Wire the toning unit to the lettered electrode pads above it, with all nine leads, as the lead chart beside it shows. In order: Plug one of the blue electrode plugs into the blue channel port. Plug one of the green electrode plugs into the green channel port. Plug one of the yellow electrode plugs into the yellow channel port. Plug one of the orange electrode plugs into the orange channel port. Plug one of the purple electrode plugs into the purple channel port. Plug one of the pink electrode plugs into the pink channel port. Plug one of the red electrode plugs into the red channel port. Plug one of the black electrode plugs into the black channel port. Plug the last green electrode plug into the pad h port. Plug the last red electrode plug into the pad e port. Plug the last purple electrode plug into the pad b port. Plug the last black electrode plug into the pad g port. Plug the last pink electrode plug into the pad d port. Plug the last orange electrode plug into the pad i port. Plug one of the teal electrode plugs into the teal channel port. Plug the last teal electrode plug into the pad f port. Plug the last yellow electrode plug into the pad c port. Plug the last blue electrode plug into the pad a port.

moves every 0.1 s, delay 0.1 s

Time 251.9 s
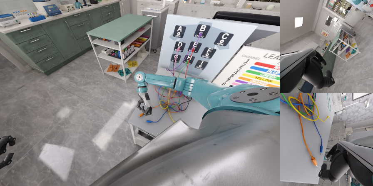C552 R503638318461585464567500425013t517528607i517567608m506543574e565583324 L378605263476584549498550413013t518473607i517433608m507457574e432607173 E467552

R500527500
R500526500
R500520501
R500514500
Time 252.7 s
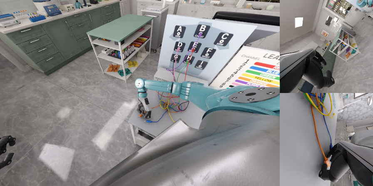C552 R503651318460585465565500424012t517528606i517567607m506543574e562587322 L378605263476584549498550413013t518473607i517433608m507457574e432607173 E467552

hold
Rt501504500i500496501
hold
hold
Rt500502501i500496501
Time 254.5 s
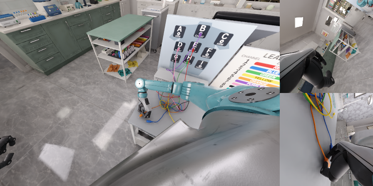C552 R503651318460585466565500424001t517535605i518560607m506544570e562587321 L378605263476584549498550413013t518473607i517433608m507457574e431607173 E467552

Rm500500497
hold
R499494501m500500497
R499477504
R497459511500502501500t502516491i503485491m500500497
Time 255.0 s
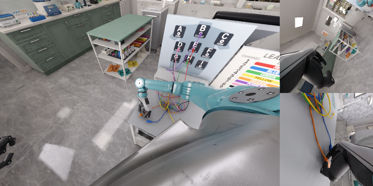C552 R503648318460585466565500424001t518536605i518559607m506544565e562587321 L378605263476584549498550413013t518473607i517433608m507457574e432607173 E467552

R494449520500507502500t501511494i502488494
R492450530500515504500i502489495m500501498
R492457538500524506500t501512493i503487493
R496466538500531505500t501514492i503486492
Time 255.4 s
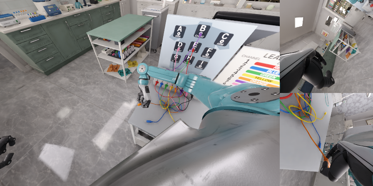C552 R500628329451583474551503414001t518535606i518559607m506544563e566581326 L378605263476584549498550413013t518473607i517433608m507457574e432607173 E467552

R501474534499533503500t502516490i504484490e526487500
R508481525497533500500t502517490i504483489e531488496
R516487514494533497500t501515491i503485490e536489490
R523492503491532495500i503486491m500501500e540487486
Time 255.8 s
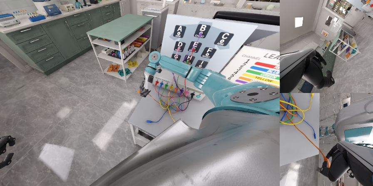C552 R501617343443582498505501400001t518535606i518559607m506545562e577575326 L378605263476584549498550413013t518473607i517433608m507457574e432607173 E467552

R527495495488530494500t500510495i502489494m500501499
R528498490488526495500t501509495i501490494
R527499488489521496500t502511495i502488493
R520500490492513498500t502513493i503486491m500500501
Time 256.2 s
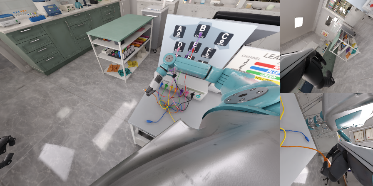C552 R513616341452587507462487408001t517536605i518559607m506546562e594568319 L378605263476584549498550414013t518473607i517433608m507457574e431607173 E467552

R509500495496505499500t502515492i503485490
Rt502514493
Rt502510495i502489493m500500499
Rt501506498i500493496
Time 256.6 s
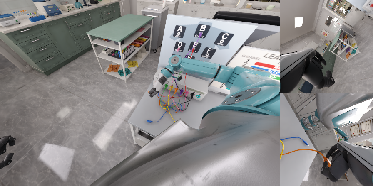C552 R517615339454588506455483412001t517536605i520558607m506546563e601563316 L378605263476584549498550413013t518473607i517433608m507457574e432607173 E467552

hold
B496497493
Rt502506497m500500501 B489492479
B481485462
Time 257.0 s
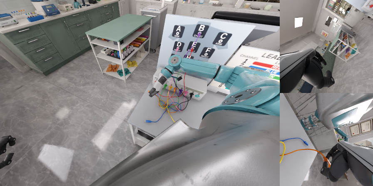C552 R517615339454589506455483412002t517535606i518559607m506546562e600563317 L379605263476584549498550413013t518473607i517433608m507457574e432607172 E467552

B474480449
B469477440
B467475436
R500500499 B467476436
